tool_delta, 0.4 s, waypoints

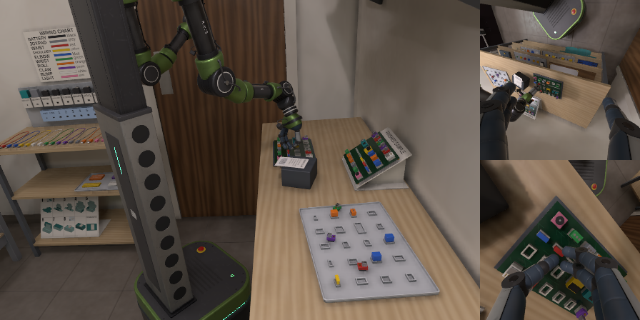R 152 616 1341, -13 99 7, -69 -14 71, 2, tips 0 -10 144, 12 12 146, -12 7 144. L -149 318 1659, 31 88 -37, 10 36 93, 126, tips 0 75 145, 12 -74 147, -12 -74 147. Base. Camera 679, -4 44 90, 99 10 0

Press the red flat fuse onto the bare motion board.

R499500497500500500506t500497501i500501501m500505502 L500500500500500500500 B500500500
